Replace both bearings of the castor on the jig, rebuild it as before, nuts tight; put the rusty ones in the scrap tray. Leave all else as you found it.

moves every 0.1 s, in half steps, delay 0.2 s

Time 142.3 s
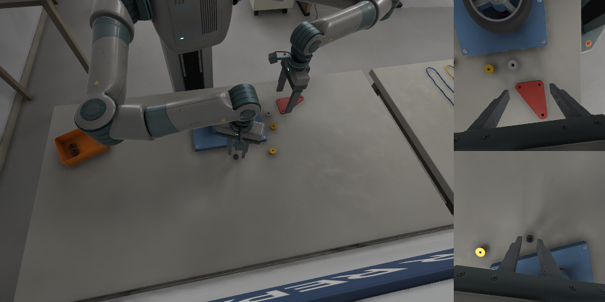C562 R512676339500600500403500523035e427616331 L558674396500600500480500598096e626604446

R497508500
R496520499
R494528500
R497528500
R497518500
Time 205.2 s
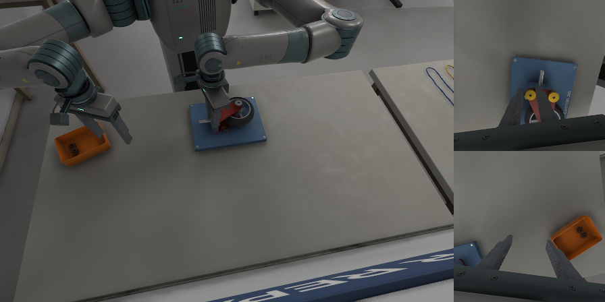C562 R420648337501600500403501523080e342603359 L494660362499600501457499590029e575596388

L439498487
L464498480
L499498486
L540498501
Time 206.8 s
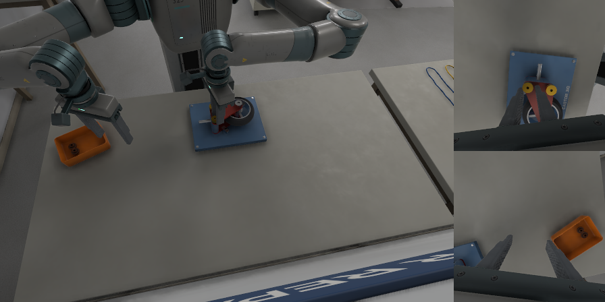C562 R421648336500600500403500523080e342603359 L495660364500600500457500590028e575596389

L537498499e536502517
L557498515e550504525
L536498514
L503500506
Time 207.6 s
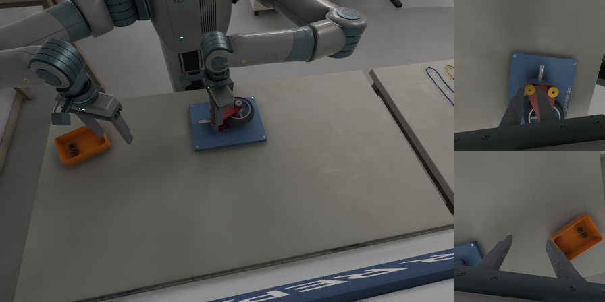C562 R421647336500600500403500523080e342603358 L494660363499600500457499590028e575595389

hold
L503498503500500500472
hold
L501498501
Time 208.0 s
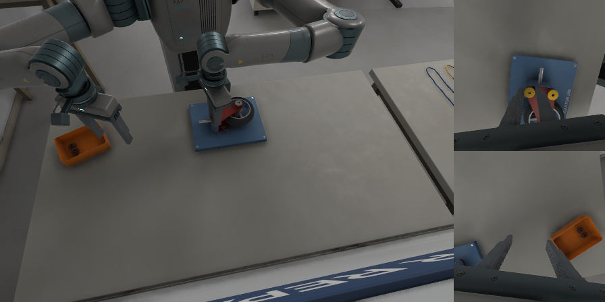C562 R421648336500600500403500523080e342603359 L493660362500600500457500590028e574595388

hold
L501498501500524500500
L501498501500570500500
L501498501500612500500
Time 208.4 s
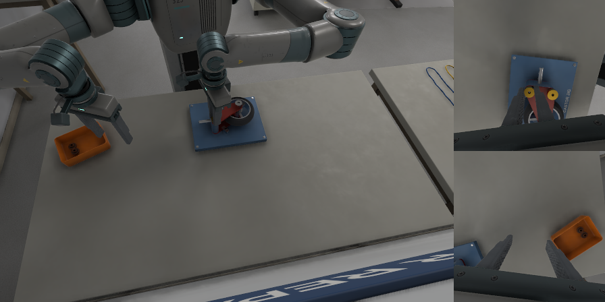C562 R421648336500600500403500523080e342603359 L493660363500600500457500590022e574595388

L501498501500634500500
L501498501500640500500e497512497
L501498501500642500500
L501498501499644501500
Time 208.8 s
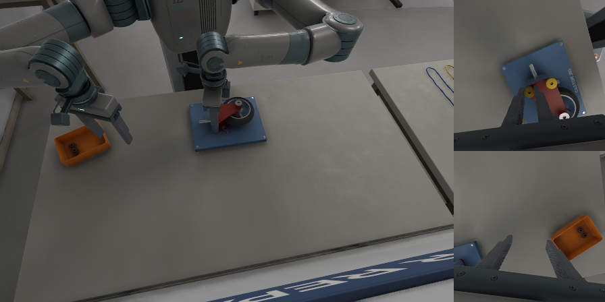C562 R421648336500600500403500523080e342603359 L493660363500600501517499599022e574598388

L500498503499646501500
L500498503499620501500
L500498503500574500500
hold
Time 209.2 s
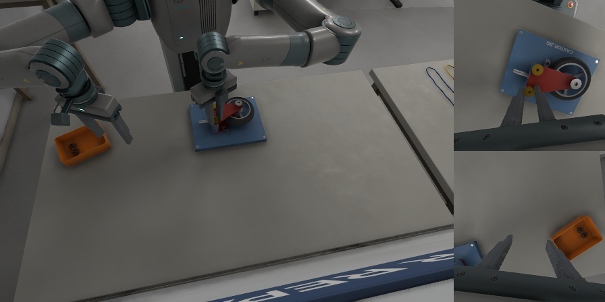C562 R421648336500600500403500523080e342603359 L493660362500600500584500554024e574600387

hold
hold
hold
L500498503500538500500
L500498503500572500500
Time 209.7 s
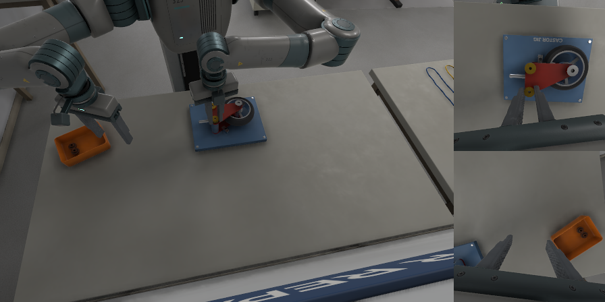C562 R421648336500600500403500523080e342603359 L493660362500600501593500536023e574601387

L500498503500598500500e499506499
L501498501499598501500
L501498501499570501500
hold
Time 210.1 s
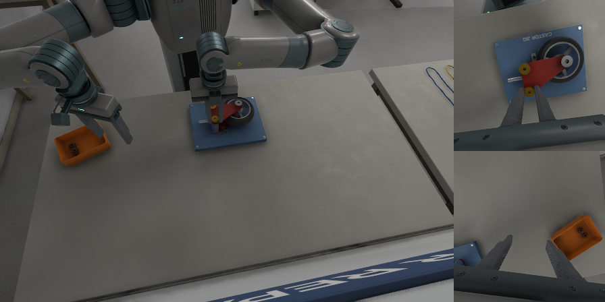C562 R421648336500600500403500523080e342603359 L493660362500600501600500506024e573602387

L502498504499512499500
hold
hold
L502498504500500500517
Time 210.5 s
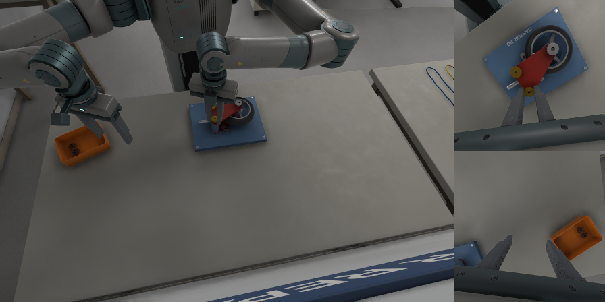C562 R420648336500600500403500523080e342603359 L493660362500600500597500476023e574602387

hold
hold
hold
hold
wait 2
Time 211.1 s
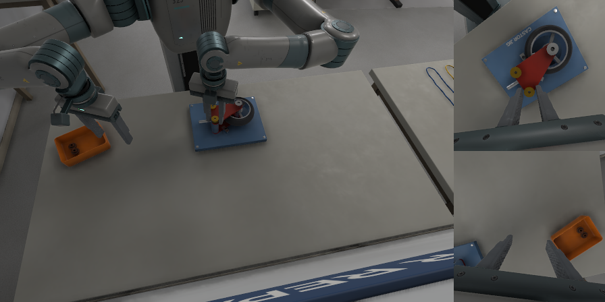C562 R421648336500600500403500523080e342603359 L493660362500600500597500476040e574602387

hold
L501490501
L501476501
L504450501
L510426501500500500540
L530406497e518438516
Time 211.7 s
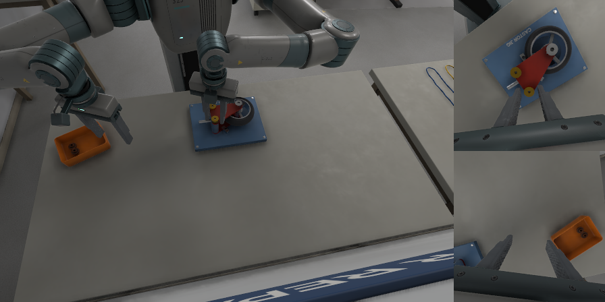C562 R421648336500600500403500523080e342603359 L493659362500600500597500476040e574601387

L551400495e535412533
L565406492e543416539
L563422493e540438537
L551444495
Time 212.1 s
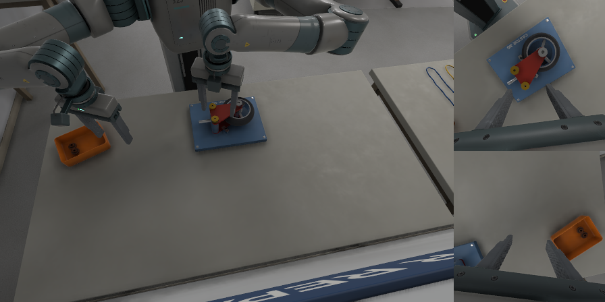C562 R420648336500600500403500523080e342603359 L497645362500600500597500476080e576591390

L535464497
hold
L507492501
hold
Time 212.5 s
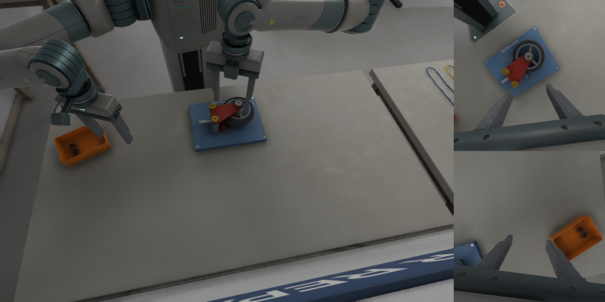C562 R421648336500600500403500523080e342603359 L507633360500600500597500476080e582582395

hold
hold
hold
hold
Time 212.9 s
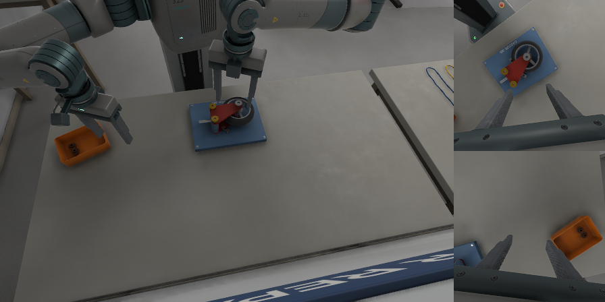C562 R420648336500600500403500523080e342603359 L508633360500600500597500476080e583582396

hold
hold
hold
hold
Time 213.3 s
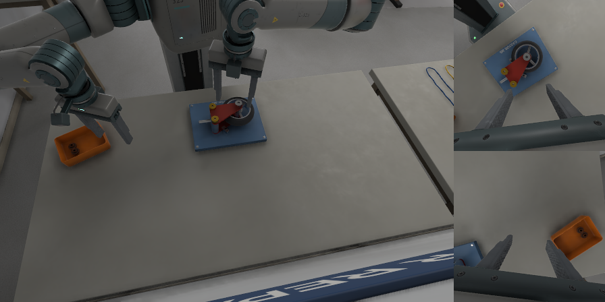C562 R421648336500600500403500523080e342603359 L508633360500600500597500476080e583582396

hold
hold
hold
hold
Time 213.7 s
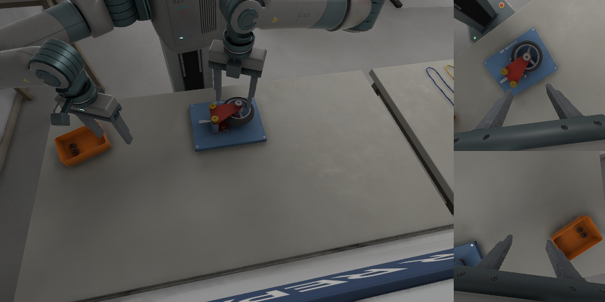C562 R421648336500600500403500523080e342603359 L508633360500600500597500476080e583582396

done
